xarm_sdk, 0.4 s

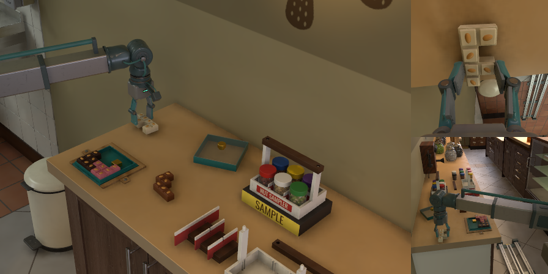R 368 712 33, 0 0 -100, -10 -99 0, 47. Base. Camera 1672 -304 1023, -59 60 -54, 70 71 2
arm.set_servo_cartesian([367.7, 712.1, 32.7, 180.0, 0.1, -6.0])
arm.set_gripper_position(412)
base.move(0.0, 0.0, 0.0)

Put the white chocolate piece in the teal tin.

arm.set_servo_cartesian([387.7, 676.9, 87.1, 180.0, 0.1, -4.7])
arm.set_gripper_position(361)
